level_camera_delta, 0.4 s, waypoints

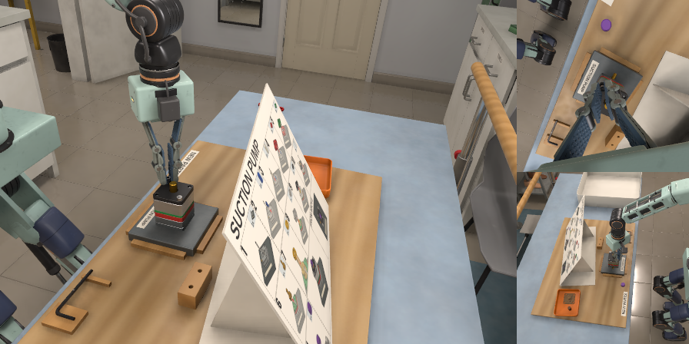R -143 442 669, 1 100 1, 90 -1 44, 8. Base. Camera 569, 3 54 84, 100 -6 0

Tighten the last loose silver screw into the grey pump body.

R500499500501611500492
